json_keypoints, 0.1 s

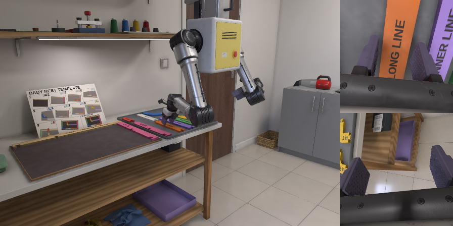R 108 -496 129, 74 38 -55, 14 -90 -42, 94. L 263 112 39, 44 -8 -90, -17 -99 0, 50. Base. Camera -790 1260 513, 65 -72 -26, -75 -67 -1
{"right": {"points": [18.9, -541.3, 195.7, 100.0, -445.1, 153.0, 116.1, -547.4, 105.4]}, "left": {"points": [210.2, 121.2, 146.6, 256.9, 77.4, 39.2, 268.9, 146.5, 39.1]}, "base": [0.0, 0.0, 0.000]}

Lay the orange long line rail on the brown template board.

{"right": {"points": [17.8, -541.0, 195.4, 98.8, -444.8, 152.6, 114.8, -547.1, 104.9]}, "left": {"points": [210.1, 121.7, 134.6, 256.8, 77.8, 27.2, 268.8, 146.9, 27.1]}}
